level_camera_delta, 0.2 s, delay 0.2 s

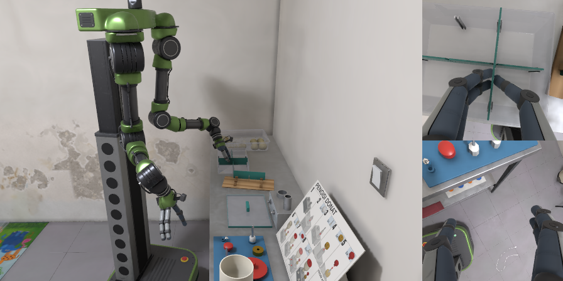R -145 755 1041, 25 91 -34, -37 -24 -90, 126, tips 0 -75 146, 12 74 147, -12 74 147. L 94 815 1817, 42 90 7, 2 7 -100, 0, tips 0 8 144, 12 -6 146, -12 -6 146. Base. Camera 1672, 0 36 93, 100 1 0

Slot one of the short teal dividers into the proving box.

Ri500500500m500500500 L500515500t500481490i500519490m500517491 B500500500
